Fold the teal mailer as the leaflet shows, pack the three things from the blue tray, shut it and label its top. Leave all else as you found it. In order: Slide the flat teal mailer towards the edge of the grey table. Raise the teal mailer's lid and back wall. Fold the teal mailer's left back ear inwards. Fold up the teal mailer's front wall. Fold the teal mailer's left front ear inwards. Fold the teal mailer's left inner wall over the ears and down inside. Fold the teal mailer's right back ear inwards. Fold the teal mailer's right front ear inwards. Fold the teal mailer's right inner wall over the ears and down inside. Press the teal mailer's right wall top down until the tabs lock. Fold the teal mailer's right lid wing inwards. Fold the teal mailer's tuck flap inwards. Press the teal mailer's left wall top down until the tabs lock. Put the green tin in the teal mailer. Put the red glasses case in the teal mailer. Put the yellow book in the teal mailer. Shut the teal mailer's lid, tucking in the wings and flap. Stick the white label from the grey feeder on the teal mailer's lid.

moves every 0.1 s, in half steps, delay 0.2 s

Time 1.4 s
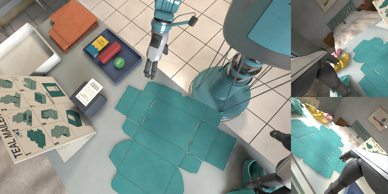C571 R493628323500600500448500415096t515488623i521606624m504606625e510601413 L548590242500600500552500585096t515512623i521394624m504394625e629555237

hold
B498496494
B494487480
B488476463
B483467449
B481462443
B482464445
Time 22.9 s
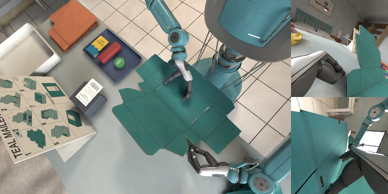C571 R509663308448565444571495429096t515486622i521608623m504607625e485614414 L522660244448538576582500557000t511454620i522455624m503449626e612619271

L499496524498510498500m500501500
L523490527496500496500
L537486532496494496500t500490496i498508496m501505497
Rt522527504i508487504 L537482532496492498500t501478490i497516492m501509495e593522514
L528480539496490496500t502475487i497517491m501510495
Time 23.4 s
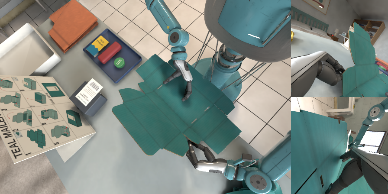C571 R509663308448565444571495429096t515486622i521607624m504607625e485614414 L523659250453540579586500551000t511458621i523450625m503449626e614621271

L520478549494488496500t503481492
L508482556492484494500t506476488i500518491m503513494
Rt522528504i508486504 L494486556490478494500t507478489i500515492
L480492553490476494500t507479490i500510494m503510494
L470496551492476494500i500509494m504511493
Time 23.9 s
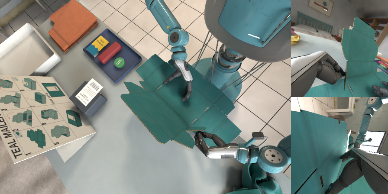C571 R509663308448565444571495430096t515486622i521607624m504607625e485614414 L529654261447547571580499560000t509453620i519458622m501449626e637624275

L464502540494476494500t507478489
Rt522529504 L463508530494476494500
L471510515496482496500t505485493i501505497m500510495
L486508503t504493497i502500500m499508496
Rt522529503i508485504 Lt503501500i504496503m500505498
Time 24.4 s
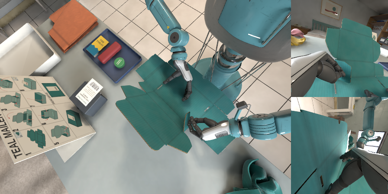C571 R509663308448565444571495430096t515486622i521607624m504607625e485614414 L522653272437555554565500576000t510451620i520460621m505446627e639628283

Rt522530503 Lt503506502i505492504m501503499
hold
hold
Rt522531504 L515500479504510502500t501506502i502493503m500499500e520466449
L534496459506520504500t501518503i502482505m499489502
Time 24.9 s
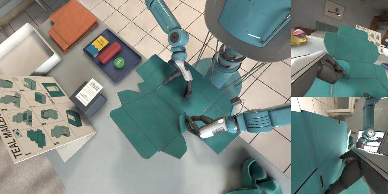C571 R509663308448564444571495430096t515486622i521607624m504607625e485614414 L520654273435556551562500578000t511454621i522456624m503447627e637630286

Rt522531504i508484505 L549494442506522504500t499532503i504469504m499475502e535436421
L553494440504524506500t501532501i500467501m500468501e524466465
L552490446502528508500i499482499m501478499e512488491
Ri507485504 L551486474484530509500t502510499i498491497m501490497
Rt522531504 L548488508464530508500t502504500i498494497
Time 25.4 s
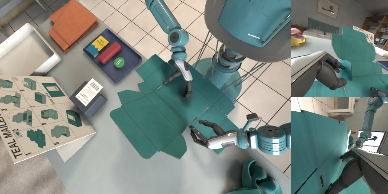C571 R509663308449565443571495430096t515486622i521606624m504607625e485614414 L529653264442552562573500568040t511481624i525428630m502424629e643620272

L545492526450528508500m501500499
R506532506t522531504 L545492530448528508500t501500501
R504508504508502492500t522530504 L545492532448528506500i499499500m501501500
R504478502513502489500 L545492532448528506500t501499500
R502474496525504475500t520526503i506491502 L545494532446528508500t501500500
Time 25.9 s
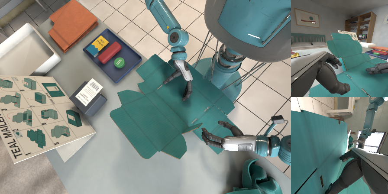C571 R509663308449565443571495430096t515486622i521604625m504607625e485614414 L543650265454568557587524543061t514492624i522416625m504415626e652617273

R499484488538506460500t512515501i501504499 L545494534448528508500m500500499
R495494486546506452500t505503500i497514497 L544494536448526508500
R493498488548506450500t501496500i495516496e459418426 L546494536448526508500
R491496488548506450500t497490499i495512496e475432433 L544496538448528506500
R489496485546508452500t490485498e494466444 L540500540450528506500
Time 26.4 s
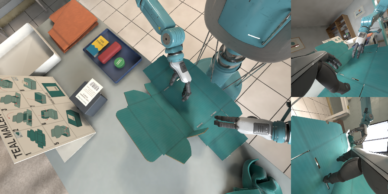C571 R509659307466587464568496426074t533511627i527594628m504607625e476602403 L555649272459587528591541504060t514491624i522416626m504415625e665609274

R495506488538506458500t485483497i498503499 L528510551450526506500
R498520492529504467500t486487497 L515520569450526508500
R500532494519502479500t491492498 L500528586448528508500
R502540498 L492534596448528508500
R502538504t498498499 L488538598448526508500
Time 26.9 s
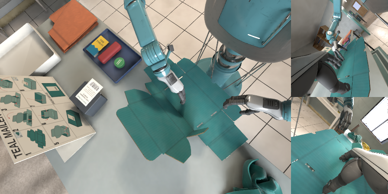C571 R508661305502600500563499422096t520492624i521604625m504607625e474594389 L564650284456590495584539462060t514491624i522416626m504415625e674602276

Rm499503501 L486542595448526506500
L484542593446526506500
Rm498505502 L484542593446526508500
Rt498502501m498506502 L483550573456524506500
Rt497502501 L476562545468518505500
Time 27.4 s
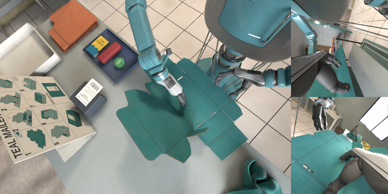C571 R509662304507600500562496422096t517486622i521606624m505603624e475596388 L561660308446577466568517429060t515491624i522416626m504415625e673619298

Rm498507501 L466556505482510501500
L457538472
Rm497508501 L462518462
Rt498502500 Lm499497502
Rm500509500 L487500487t494498501
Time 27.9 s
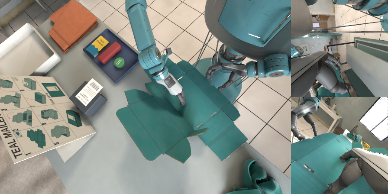C571 R508662304507600500562495422096t515487623i521606624m504604625e475596389 L555672318438565456557500418060t517491624i522416626m505417624e666627307

L490498490t492497501
Rm501509500 Lt490496500
Rt499502501m502507500 Lt490499500
Lt493494500i499503500m500501500
Rt499503501m502503500 Lt495488499i499507499m500503499
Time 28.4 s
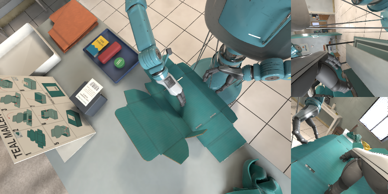C571 R508662304507600500562496421096t515487622i521606624m502608625e475596388 L552673316438565456558500418061t521493625i522416626m504416625e664628306

Rm502500501 L493496488t495481498i499511499m500505499
Rt499503501m502499501 L516478463498508500500t495484498i500508499e516474445
Rm503498501 L543456430500518498500t494493499i500502500m500502500e535432381
Rt499503501m503496502 L529446437500516498500t494504501i500497501m500499501
Rm504494502 L493448472502508496500t494510502i500494501
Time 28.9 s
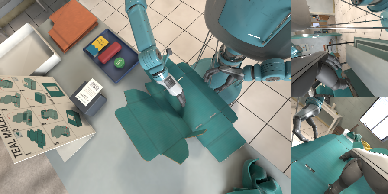C571 R508662304506600501561497421096t515487623i521606624m502612625e475596388 L554671314437565457556500417040t522478624i521424625m504419624e665626302

Rm504493502 L464452496504502494500t493514501m500500501
Rt498504501m504491502 L454456500504500490500t490517500i500494500m500497500
Rm504490503 L462468498504500492500t488513499i500493499
Rm504490503 Lt488509499
Rm504489503 Lt487504499i500496499m501497500
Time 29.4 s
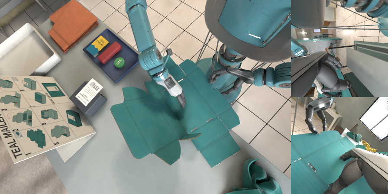C571 R508663304506600501561497421096t515487623i521606624m503612624e475596388 L554660308438569464550499413054t522489624i521420626m504419625e663621288

Rt499505502m504487503 Lt487502499i500499500
R498502498500500500500t499506502m504486503 L498502498500500500500t486501499i500501501m501497501
Rm504485503 Lt485500499
Rm502488502 Lt486498499m502496501
Rt500503501 Lt487497499i500501500
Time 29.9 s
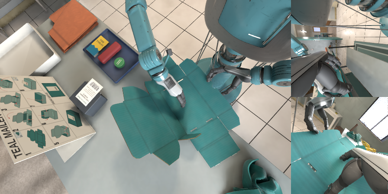C571 R508662303506600500561497421096t515487623i521606624m505608625e475596388 L552658309439571464551500414065t518496624i521414625m503417625e661623288

Rm500495501 Lt487496499
Rt501502501m500497501 L494496500498502496500t487496499m503497501
Rt501501500m499499500 L478480501503504486500t486496499
Rm499500500 L458464500507506474500t486495499m504497501
Rt501500500m499503500 L450460492511504468500
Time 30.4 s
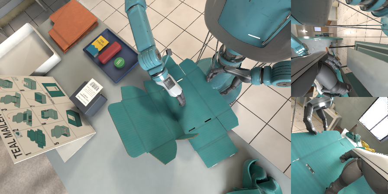C571 R508661302506600499561496421096t514490624i521606624m507600626e475596388 L552658309439571465551501414063t517494624i521416626m503416625e661623288

Rm499506500 L453466482511504470500t485494498
Rt502500501m499507500 L455476476509504478500t485493498
Rm500507500 L455488472505504486500
Rm501505499 L459500472502504490500t487493498
Rm501504499 L463508474502502492500
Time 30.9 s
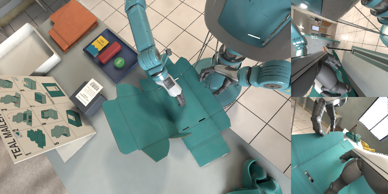C571 R508662303506600499561496421096t514488623i521606624m504602626e475595388 L542651306455585473550500414063t515493624i521416626m505415626e640627281

L469510479502502494500t491494499
L477512483500502496500t495494499m501501500
L483512487t498495499m500501499
Rm501499501 L490510494t500497500m500502500
L502500502498500502500t502499500i498498500m500502500
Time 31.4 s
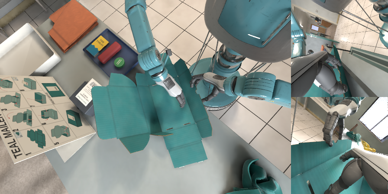C571 R508662303506600500561497421096t515487623i521606624m504608625e475596388 L533653300459588476549499413059t506489624i522416626m506413626e630627278

L515490513496500504500t503500501
Rm500498500 L531482523t505502501m501502500
Rt501503501 L543482530t506503501m500502500e533504513
Rm500497500 L547492532t505503500i499498499
L549508532t504502500i500500499m499500500
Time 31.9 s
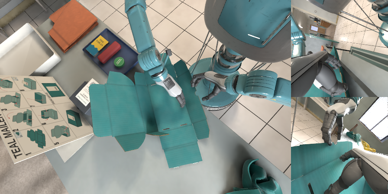C571 R508662303506600500561496421096t515487623i521606624m505608625e475596388 L536652302458587475549498413057t509487624i521416626m505415626e632627278

Rt501504501 L547522522i501500500
L548530508500500500500
Rt501504501m500497501 L553532486
Rt501505501 L558528466
Rt500505501m499497501 L558524450502498500500
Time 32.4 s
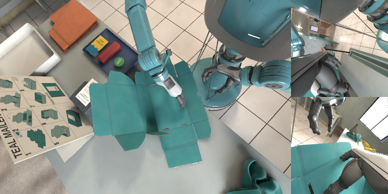C571 R508662303506600500561497421096t516488623i521606624m505607625e475596387 L548654308458587474549498413060t515490624i521415625m504416626e645626282

Rm499497501 L557522442
L553518434502496502500
Rt500505501m499497501 L549514430504496502500
L547512428504496502500
L545510426504494502500e537432476
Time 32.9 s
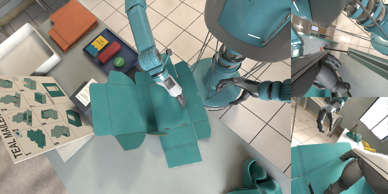C571 R508662303506600500561497421096t516489623i521606624m504607625e475596388 L563660296457587475550500414060t515490624i521415625m504416626e663611275

Rt500502500m499497500 L547510426504494502500
Rt499502500 L543510432504494502500
Rm500497500 L528506455
hold
Rt499503501 L500502498
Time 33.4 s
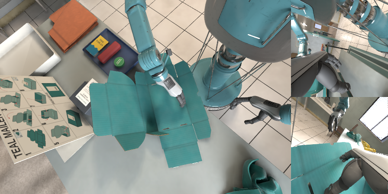C571 R508662303506600500561497421096t516491623i521606624m504606625e475596387 L575663277456587476554504416060t515490624i521415625m504416626e672593268

hold
hold
Rt499503500
hold
L500498504
Rt499502500m500499501
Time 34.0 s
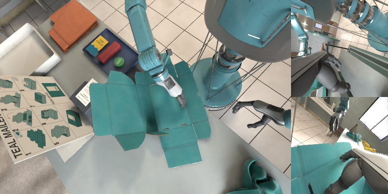C571 R508662303506600501561497421096t516490623i521606624m504606625e475596387 L576663275456587476555505417060t515490624i521415625m504416626e673592268

hold
L500500500
hold
hold
Rm501499500
hold
Rm501500500
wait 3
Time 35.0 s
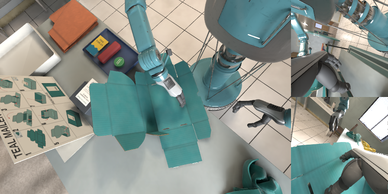C571 R508662303506600500561497421096t516491622i521606624m504606625e475596388 L576663275456587476555504417060t515490624i521415625m504416626e673592268

hold
hold
Rm500501500
Rt498502500
hold
hold
hold
hold
hold
hold
hold
hold
hold
Rm500501500
hold
hold
hold
hold
hold
hold
hold
hold
Rt499502501
hold
hold
Rt499502500
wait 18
Rm500499500
Rt500501501
hold
hold
hold
hold
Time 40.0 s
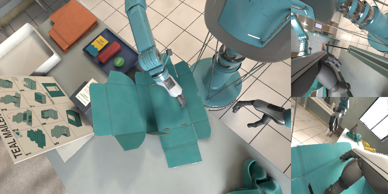C571 R508662303506600501561497421096t516491623i521606624m504606625e475596387 L576663275456587476555505417060t515490624i521415625m504416626e673592268

hold
hold
hold
Rm500500501
hold
Rt499502500
hold
hold
hold
Rm500500499
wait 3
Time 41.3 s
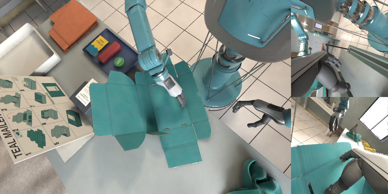C571 R508662303506600500561497421096t516491623i521606624m504606625e475596388 L576663275456587476555505417060t515490624i521415625m504416626e673592268

hold
Rm500500501
hold
hold
hold
hold
hold
Rt500502500
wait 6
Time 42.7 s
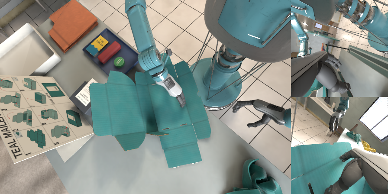C571 R508662303506600500561497421096t516491622i521606624m504607625e475596388 L576663275456587476555505417060t515490624i521415625m504416626e673592268

hold
hold
hold
hold
hold
Rm500500499
hold
hold
hold
Rm500500501
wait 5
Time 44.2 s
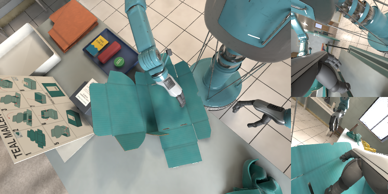C571 R508662303506600500561497421096t516491622i521606624m504606625e475596387 L576663275456587476555504417060t515490624i521415625m504416626e673592268

hold
hold
hold
Rm500499500
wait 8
Rm499499501
hold
hold
hold
R500506502
hold
hold
hold
hold
hold
Rm500500499
hold
hold
hold
Rm500500501
hold
R502500500500504500500 L485500511498506504500
R508488498500510500500 L452502542489520512500
R514480493500520504500t500499501 L421502567483534519500
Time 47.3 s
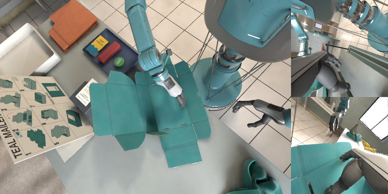C571 R508662303506600501561497421096t516491622i521606624m504606625e475596387 L576663275456587476555505417060t515490624i521415625m504416626e673592268

R525482487500534506500t500496501 L408500578481540523500
R533492483498544508500t500496500 L408500578481540523500
R537496480498548508500 L408502578481538523500
R533502481498544508500t500499500 L413502568483534519500
R523512485498532506500 L428500543489522514500
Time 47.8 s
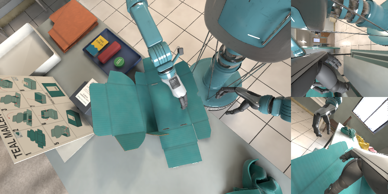C571 R512659300502600500542499409096t515489623i521606624m504606626e475594387 L557663291437575480529499404060t515490624i521415625m504416626e661611272

R512520491498520504500 L441500515496512506500
L452500502
L464500498
L482500497
hold
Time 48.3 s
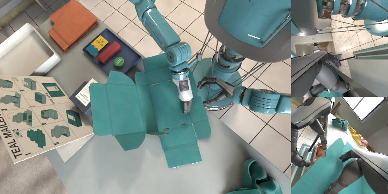C571 R517661297497600498518499402096t515488623i521606624m504606626e479602385 L538663301427567487512493401060t515490624i521415625m504416626e644622275

hold
L500500500
hold
L496498500502500502500
R500502500 L484492495510500502500
L474484491514500501500
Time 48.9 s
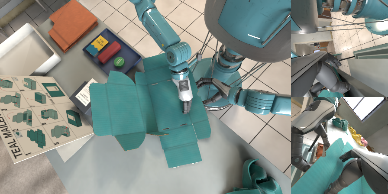C571 R517661297497600498518499402096t515488623i521606624m504606626e479602385 L536663301427567487512493401060t515490624i521415625m504416626e642623275

L472474489508500494500
L474466489505500486500
R498502500 L472462489503498478500
R494502500502500490500m501500499 L469464487503498472500
R492504502505500470500 L465466486503498472500m498502499
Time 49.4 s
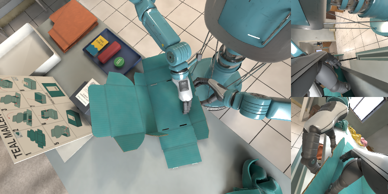C571 R517661297497600498518499402096t514488623i521606624m504607626e479602385 L530657299431572492511500401060t515490624i521415625m505414626e635622273

R490504502506500458500 L464470488503498476500
R492504500503500466500t503499500i502499500m500499500 L468478493503498482500t499501500m497503499
R502506502501498482500t504499500m499499501 L478484495502496490500m497504499
R514506507502492494500m499499501 L496490502502490498500m497504500
R525506513502484498500t505499500e500494494 L514496511500482502500
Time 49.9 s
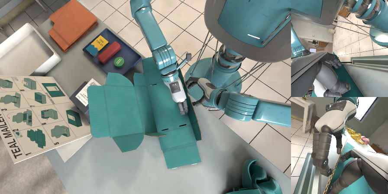C571 R515661297520598500518497402096t513488623i520606624m505607624e477599386 L524651297448585494512500401061t516491624i521415625m505414625e619619268

R537506516502478498500i503500500e500492490 L525498517500476502500
R543506518502472498500t506499500m498499501 L531498521500470500500
R547506520502470498500t507499500i504500500 L533498523500468502500m498504500
R545506522502468498500 L533498525500466502500
R541504528502468500500t507499500i504499501 L527498529500466502500
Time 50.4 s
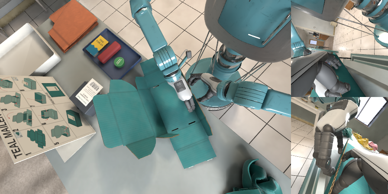C571 R522661299521598504535496406096t513488623i520606624m505607625e477598385 L529651301451586485529499404060t515491624i521415625m504415625e624620270

R533504533502468500500i505498501 L519498533500466502500
R524506537502468498500i504497501m498498501 L510498536500468502500
R518506537504472498500i504496501m498498501 L506498536500470502500
R515506533504476500500i503496501 L503498528500474502500
R513506527504482500500t506500500i503494502 L501498520500480502500
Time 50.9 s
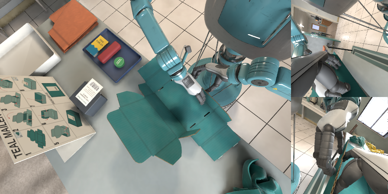C571 R529661306519598509559496420096t515487623i521605624m504606625e477598384 L536651310456585472554500416060t515491624i521415625m504416625e632627279

R509506520504488500500i503493502 L502498510500486502500m498502499
Ri503492502 L500498504498490500500
Rt506501500i503492502
Rt507501501i502491503m498500500
Ri502491503 L498498494500498502500m498503500
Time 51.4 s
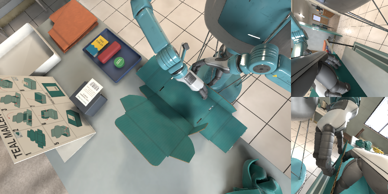C571 R531661310518598511568496427096t516486622i522601625m504605626e477598385 L537651315460586467564500423061t515491624i521415625m504415625e632632287

R504506506502498500500t507502501i502492502
Rt505502501i501495501
R504506506t504503501i501498500m499500500
Ri501500500
Rt503503501 L508506502494498508500
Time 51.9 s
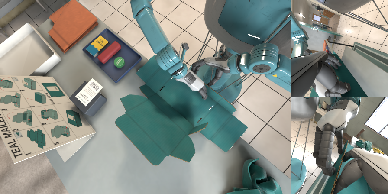C571 R531661310518598511568496427096t517487623i522596627m503606626e477598385 L537651315460586467563500423060t515491624i521415625m504415625e632632287

Ri502500500m500499500 L520518511487496515500m498503500
Ri502500500 L536528512481496521500
R500502502t502501500i501501499m501498500 L544536506479498525500
R460496488498500508500 L546540502481500523500m500502500
R413490470491502516500t500500499i499503499e488476499 L542540500485500519500
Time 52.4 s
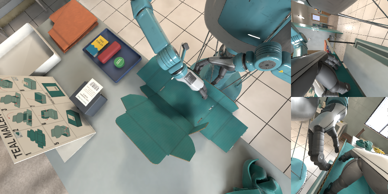C571 R531661311518598512569496427096t518489623i522598626m503607625e477598385 L541655317451577459565500424060t515491624i521415625m503417625e641632291

R399496464489502518500t497499500i499507499m501500500e490478500 L528528499489500512500m501499500
R419508470491500514500t496498500e496492496 Lm502498500
R455526484494500508500i499504499e504506496
R482536493 Lm501498500
R496536502 Lm500499500
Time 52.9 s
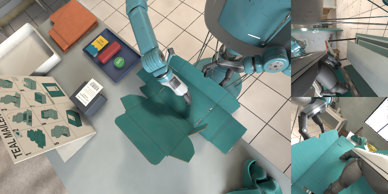C571 R512662304507600505568499427096t516488623i522605624m504606625e476595385 L548661316443566452564500423060t515491624i521415625m504417625e657628296

hold
Rm497501502
Rm496502502
Rt499502501
Rm495502502
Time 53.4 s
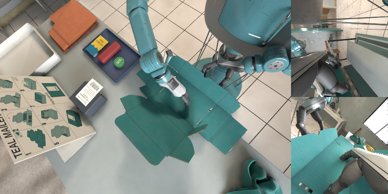C571 R512662303507600502569496427096t516486623i521606624m507605624e476596385 L548661317443566452564500423060t515491624i521415625m504416625e657628296

Rt498503501
Rm494502502 L496500496
Rm494503502
R496532504508502504500m493503502
Rm493503502 L498502496
Rm492503502
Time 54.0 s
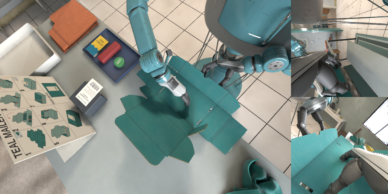C571 R512662303507600501569496427096t516487623i521606624m506606625e476596385 L548661316443566452564500423060t515491624i521415625m504416625e657628296

hold
L494496494502500498500
R498534504t498503501 L484484491506502494500
Rm495499501 L470472489511504488500
Rm497498501 L458464492515504481500
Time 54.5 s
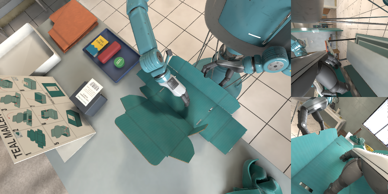C571 R511662303507600500568495427096t516487623i521606624m502609626e476596385 L548660316443567452564500423060t515491624i521415625m504416625e657628295

Rt497504501m498496501 L452462490519502477500
L455464482521500475500
Rm499494501 L457470470519500479500e421498467
Rt496505501m500493502 L458482462513500487500
Rm500492502 L460494460508498492500m498498501
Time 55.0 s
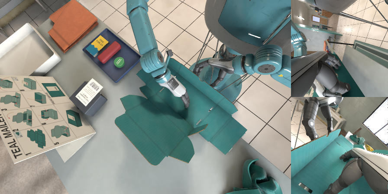C571 R512662303506600501568496427096t516486622i521606624m500611624e476596385 L539652314456583465562500422060t515491624i521415625m505417625e638630286

Rt496506502m501491503 L462504460504498494500t498499500
Rt496507502m501490503 L466512464504498496500
Rm502489503 L471516469502500496500
Rt496507502m502488503 L477518475502500498500t497500500
Rt496508502m503487503 L483516481t496500500m501501500
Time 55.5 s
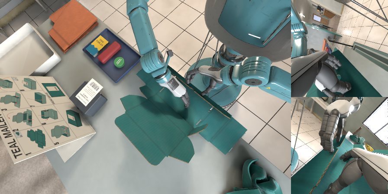C571 R512663303506600501568496427096t516486622i521606624m501611624e476596385 L530652306463588470563500422060t517491624i521415625m503415626e627628280

Rt495508502m503486503 Lt495500500
Rm503485503 L502502498496500504500
Rm504484503 L514494511496500506500t494500500
Rt495509502m504483503 L527488523t494500499m500500499
L535488534
